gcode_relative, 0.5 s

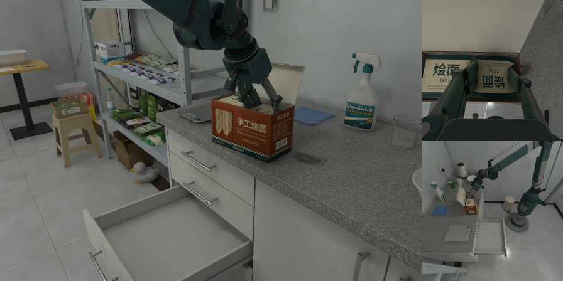R 847 -459 1053, 42 -31 -85, -60 -80 0, 82. Camera -128 -455 1369, 90 16 -40, 16 -99 -3

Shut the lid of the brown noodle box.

G91 G1 X-23.1 Y21.0 Z70.7 A-0.4 B-0.1 C0.0 S41.4
